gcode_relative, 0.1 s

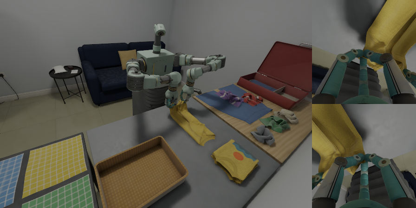R 373 -72 881, 0 3 -100, -87 -48 -1, 3, tips 0 -8 146, 5 5 147, -11 7 145. L 378 79 881, 0 -3 -100, 86 -51 2, 2, tips 0 7 146, 7 -6 148, -9 -7 145. Base. Camera 946 -623 1492, -64 47 -61, 54 84 8

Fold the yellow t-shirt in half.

T1 G91 G1 X6.6 Y-0.8 Z4.4 A0.0 B0.0 C0.0 S35.6
T2 G91 G1 X6.1 Y0.2 Z5.0 A0.0 B0.0 C0.0 S39.4
